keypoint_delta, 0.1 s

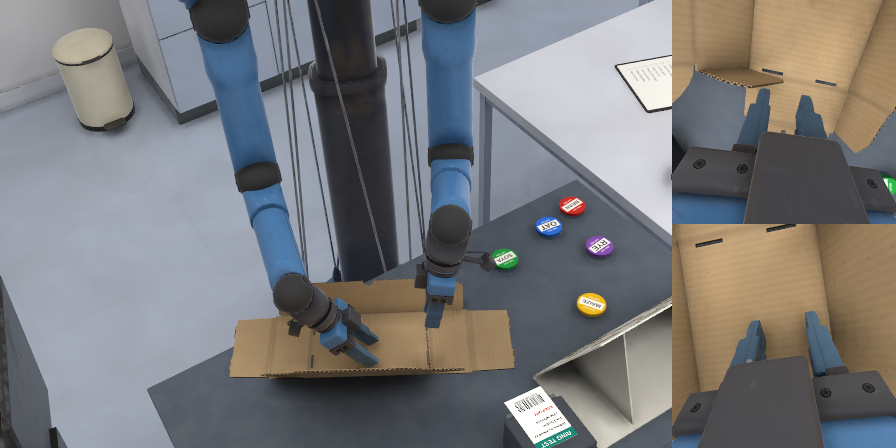R -79 1391 1068, 59 81 -2, -3 -1 -100, 44. L 49 1308 1079, -18 98 -10, 4 11 99, 30. Base. Camera 1412, -7 69 72, 99 11 0

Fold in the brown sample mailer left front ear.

R501511502498502507498503498 L523489529501498488502502516 B500500500
